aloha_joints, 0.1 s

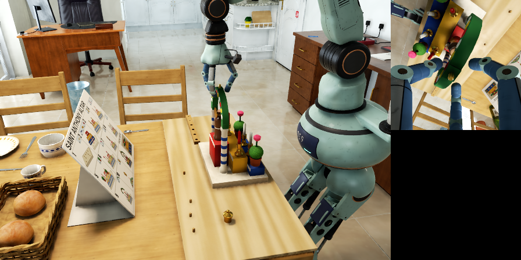R joints 1 8 111 0 56 -1, 403 -7 303, -4 0 -100, 100 -1 -4, 46, tips 0 -32 147, 27 15 147, -26 16 146. Torso joints 284. Base. Camera 636 922 663, -15 -87 -47, -98 18 -2
[0.020, 0.146, 1.938, 0.008, 0.974, -0.010, 0.32, 0.000, -0.032, 0.147, 0.027, 0.015, 0.147, -0.026, 0.016, 0.146, 0.284, 0.000, 0.000, 0.000]

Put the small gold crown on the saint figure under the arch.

[0.018, 0.114, 1.900, 0.007, 1.045, -0.007, 0.32, 0.000, -0.031, 0.147, 0.026, 0.015, 0.147, -0.026, 0.016, 0.146, 0.284, 0.000, 0.000, 0.000]
